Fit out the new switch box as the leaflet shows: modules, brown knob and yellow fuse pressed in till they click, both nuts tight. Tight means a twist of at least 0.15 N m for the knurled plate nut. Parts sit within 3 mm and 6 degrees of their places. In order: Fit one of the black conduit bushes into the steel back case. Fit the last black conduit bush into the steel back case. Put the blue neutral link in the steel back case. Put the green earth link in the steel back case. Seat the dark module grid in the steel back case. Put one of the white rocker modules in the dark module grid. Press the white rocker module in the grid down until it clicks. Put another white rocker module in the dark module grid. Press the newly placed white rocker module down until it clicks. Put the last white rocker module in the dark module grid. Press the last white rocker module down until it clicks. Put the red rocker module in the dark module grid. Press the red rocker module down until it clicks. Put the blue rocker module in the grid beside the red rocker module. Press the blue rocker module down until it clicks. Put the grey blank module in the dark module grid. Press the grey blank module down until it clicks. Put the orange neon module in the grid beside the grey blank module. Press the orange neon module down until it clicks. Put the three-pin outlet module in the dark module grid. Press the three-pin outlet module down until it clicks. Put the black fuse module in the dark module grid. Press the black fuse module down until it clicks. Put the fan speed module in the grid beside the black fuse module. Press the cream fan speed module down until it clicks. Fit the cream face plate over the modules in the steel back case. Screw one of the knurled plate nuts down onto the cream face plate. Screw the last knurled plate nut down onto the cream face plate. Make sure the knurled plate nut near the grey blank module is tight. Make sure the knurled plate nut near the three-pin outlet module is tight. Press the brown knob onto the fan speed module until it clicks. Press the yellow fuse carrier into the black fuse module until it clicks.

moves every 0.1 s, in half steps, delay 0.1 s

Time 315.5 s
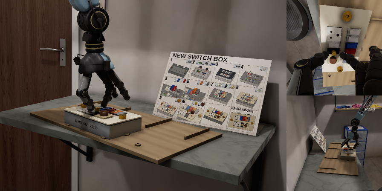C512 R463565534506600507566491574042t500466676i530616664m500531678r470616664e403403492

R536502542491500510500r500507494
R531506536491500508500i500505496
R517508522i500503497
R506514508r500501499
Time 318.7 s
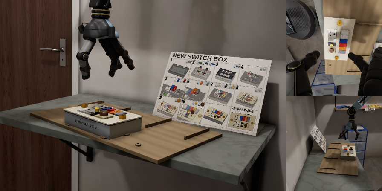C512 R463541537500600500566500575090t500442676i530622659m500555678r470624657e392395489

hold
hold
hold
hold
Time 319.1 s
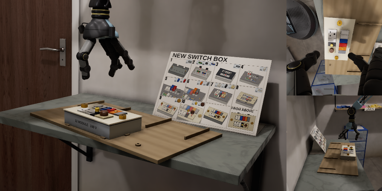C512 R463541537500600500566500575090t500442676i530622659m500555678r470624657e392395489

done
